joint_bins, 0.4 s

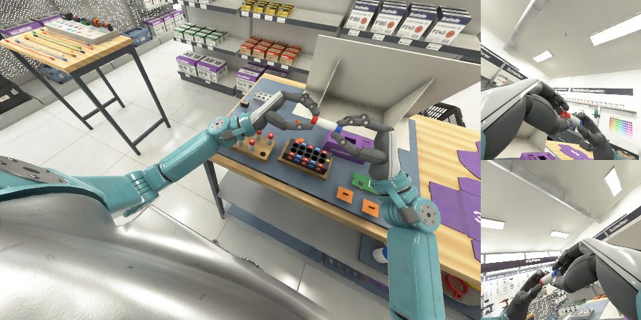R joints 17 14 -15 107 120 -36 -30, 474 -34 211, 2 100 5, 77 -5 64, 10, tips 15 33 125, 25 58 126, 7 59 125. L joints 23 26 -25 109 133 -26 -36, 474 34 216, 0 -100 0, -77 0 -64, 16, tips 15 -30 124, 24 -59 125, 6 -61 126. Torso joints 293. Base. Camera 137 34 477, 50 27 -82, 47 -88 0

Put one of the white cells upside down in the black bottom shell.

134 149 117 137 110 144 150 0 128 128 128 128 128 128 128 127 128 140 165 123 132 117 127 148 91 128 133 128 128 120 128 128 121 128 128 128 128 128
